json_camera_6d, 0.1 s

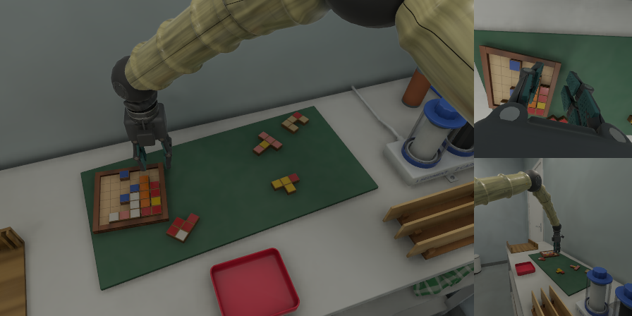R -193 -2 857, -2 63 77, 99 -9 10, 45. Camera 735, 1 -64 -77
{"arm": {"position": [-0.193, -0.002, 0.857], "rotation": [-0.136, -0.768, 0.626, 0.991, -0.093, 0.100], "gripper": 0.045}}

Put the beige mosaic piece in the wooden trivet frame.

{"arm": {"position": [-0.147, -0.020, 0.872], "rotation": [-0.016, -0.774, 0.633, 1.000, -0.002, 0.024], "gripper": 0.054}}
